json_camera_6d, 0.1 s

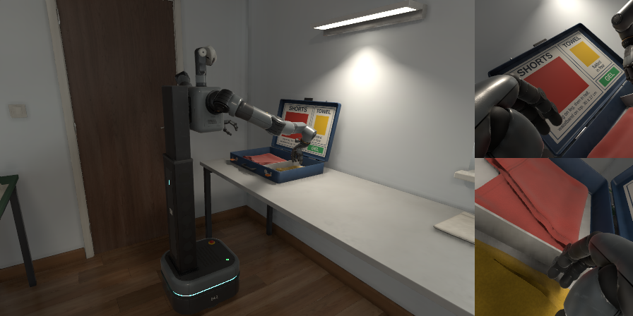R 398 21 1829, 2 98 18, -35 -16 92, 56, tips 16 11 123, 27 83 125, 6 83 125, -16 83 121. L -33 -204 2113, 64 76 11, -76 60 25, 40, tips 16 -18 124, 26 -75 125, 6 -75 125, -15 -76 121. Base. Camera 561, 0 -97 -26
{"right": {"position": [0.398, 0.021, 1.829], "rotation": [-0.938, 0.080, -0.337, -0.346, -0.162, 0.924], "gripper": 0.056, "thumb": [0.016, 0.011, 0.123], "index": [0.027, 0.083, 0.125], "middle": [0.006, 0.083, 0.125], "ring": [-0.016, 0.083, 0.121]}, "left": {"position": [-0.033, -0.204, 2.113], "rotation": [-0.122, 0.249, -0.961, -0.757, 0.603, 0.252], "gripper": 0.040, "thumb": [0.016, -0.018, 0.124], "index": [0.026, -0.075, 0.125], "middle": [0.006, -0.075, 0.125], "ring": [-0.015, -0.076, 0.121]}, "base": [0.000, 0.000, 0.000]}

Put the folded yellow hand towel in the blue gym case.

{"right": {"position": [0.397, 0.033, 1.832], "rotation": [-0.904, 0.101, -0.416, -0.427, -0.158, 0.890], "gripper": 0.056, "thumb": [0.016, 0.011, 0.123], "index": [0.027, 0.083, 0.125], "middle": [0.006, 0.083, 0.125], "ring": [-0.016, 0.083, 0.121]}, "left": {"position": [-0.033, -0.204, 2.113], "rotation": [-0.122, 0.248, -0.961, -0.757, 0.603, 0.252], "gripper": 0.041, "thumb": [0.016, -0.019, 0.124], "index": [0.026, -0.075, 0.124], "middle": [0.006, -0.075, 0.125], "ring": [-0.015, -0.075, 0.121]}, "base": [0.000, 0.000, 0.000]}
